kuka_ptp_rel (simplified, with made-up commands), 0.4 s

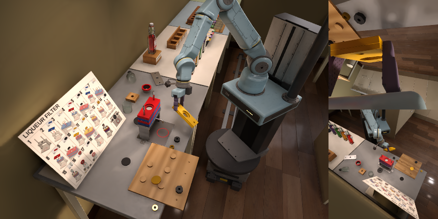R joints 36 36 38 114 -11 28 -130, 556 2 977, 22 32 -92, -82 -45 -36, 55. Torso joints 559. Base. Camera 1024 636 1689, -37 -62 -69, -87 50 1

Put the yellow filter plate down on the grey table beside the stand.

PTP_REL {A1 11.77, A2 7.92, A3 0.65, A4 -0.64, A5 3.93, A6 10.19, A7 -2.09}
GRIP(45.8)
